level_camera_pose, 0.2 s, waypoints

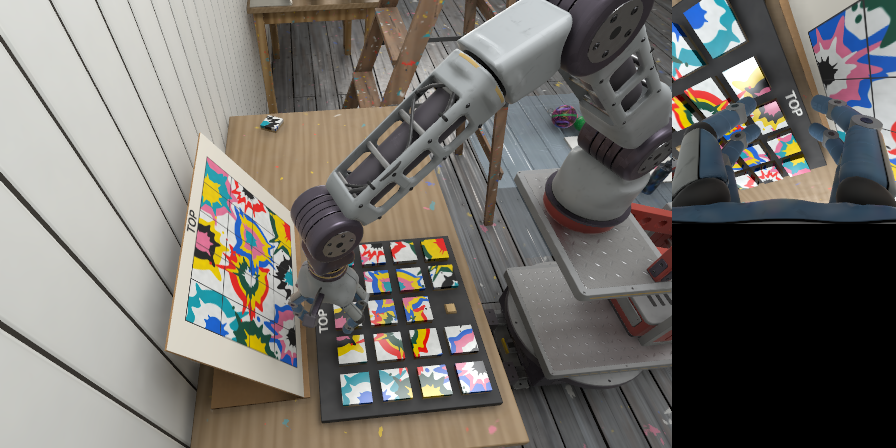R -18 661 328, -1 100 0, -96 -1 29, 60, tips 19 -38 146, 18 38 147, -18 38 146, -18 -38 146. Camera 746, -1 78 63, 100 1 0
R495665332499600500404499529060t500500500i500500500m500500500r500500500

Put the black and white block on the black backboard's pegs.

R494665337499600499400499510061i500499500
